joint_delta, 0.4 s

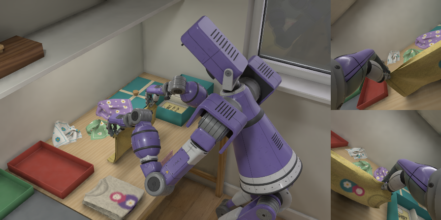R joints 58 19 -33 122 2 -92 38, 552 -89 188, 31 0 -95, 95 0 31, 0, tips 15 38 125, 21 52 126, 3 52 126, -12 47 122. L joints 52 32 -20 125 15 -84 33, 551 186 188, 32 0 -95, -95 0 -32, 0, tips 16 -39 125, 21 -53 126, 4 -51 125, -12 -47 122. Torso joints 424. Base. Camera -424 1304 1281, 44 -70 -55, -85 -53 0

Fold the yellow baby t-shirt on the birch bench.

R469505495518500484505500t504537481i498478490m501488494r500500500 L465508502519505487507500t503467483i498522490m501509495r500500500 B500500500
